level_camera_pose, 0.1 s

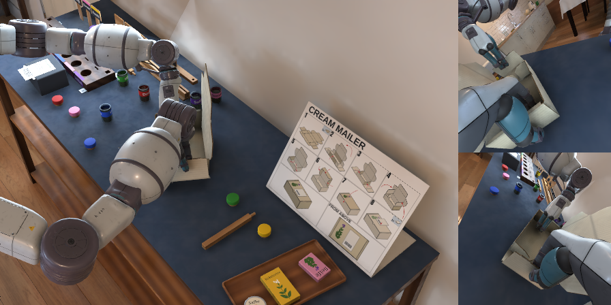R -137 1213 1154, 16 97 -19, -11 21 97, 0, tips 20 48 153, 25 65 154, 7 66 154. L -191 1300 1405, 12 99 2, -12 -1 99, 42, tips 22 -27 153, 30 -89 154, 6 -89 154. Base. Camera 1324, 0 71 70, 100 0 0
R466803539516597481489521597000t500500500i500500500m500500500 L452825601512599502488499599042t500500500i500500500m500500500 B500500500

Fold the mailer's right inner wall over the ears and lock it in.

R465801548518590460489542590000t504528488i503481492m500490495 L452828602512599504488497599043t501499500i501496501
